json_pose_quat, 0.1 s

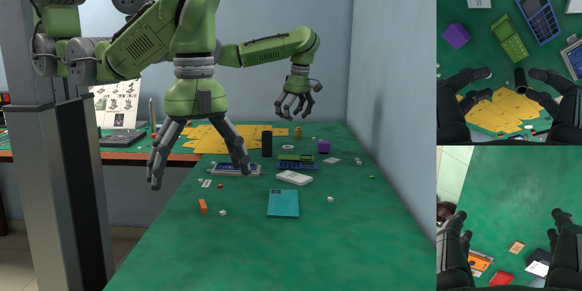R 449 -429 202, 0 0 -100, 84 54 0, 126, tips 18 -74 147, 18 74 147, -18 74 147, -18 -74 147. L 584 278 146, -13 11 -99, -64 -77 0, 52, tips 18 34 134, 18 -34 133, -18 -34 133, -18 34 133. Base. Camera 601 -962 398, -21 94 -27, 98 21 -3
{"right": {"position": [0.449, -0.429, 0.202], "rotation": [0.000, -0.478, -0.878, 0.000], "gripper": 0.126, "thumb": [0.018, -0.074, 0.147], "index": [0.018, 0.074, 0.147], "middle": [-0.018, 0.074, 0.147], "ring": [-0.018, -0.074, 0.147]}, "left": {"position": [0.584, 0.278, 0.146], "rotation": [0.031, -0.938, 0.336, 0.080], "gripper": 0.052, "thumb": [0.018, 0.034, 0.134], "index": [0.018, -0.034, 0.133], "middle": [-0.018, -0.034, 0.133], "ring": [-0.018, 0.034, 0.133]}, "base": [0.000, 0.000, 0.000]}

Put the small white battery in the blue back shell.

{"right": {"position": [0.448, -0.428, 0.203]}, "left": {"position": [0.583, 0.279, 0.147], "rotation": [0.031, -0.938, 0.336, 0.079], "gripper": 0.053}, "base": [0.016, -0.004, 0.004]}
